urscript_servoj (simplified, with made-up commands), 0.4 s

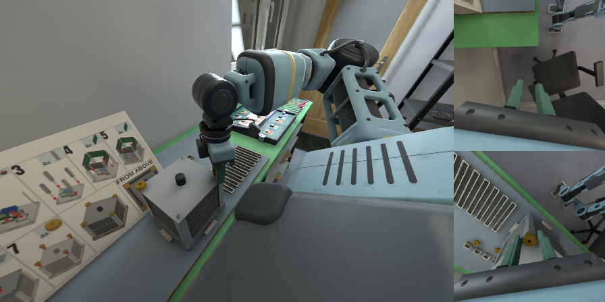R joints -7 115 49 134 111 -83 7, 360 -292 975, 0 0 -100, -81 59 0, 33. L joints 151 79 -85 122 116 -116 126, 346 381 1083, 0 0 -100, -97 25 0, 26. Torso joints 364. Base. Head -55 38. Camera 179 -71 1277, 45 -65 -62, -82 -57 0
right: servoj([-0.1211, 2.0042, 0.8614, 2.3472, 1.9302, -1.4450, 0.1162])
right: rq_move(178)
left: servoj([2.6400, 1.3707, -1.4818, 2.1364, 2.0285, -2.0189, 2.1938])
left: rq_move(195)
set_torso([0.364])
set_base([0.000, 0.000, 0.0000])
set_head([-0.9658, 0.6663])

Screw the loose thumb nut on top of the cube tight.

right: servoj([-0.1961, 1.9831, 0.9476, 2.3465, 1.9161, -1.4836, -0.8439])
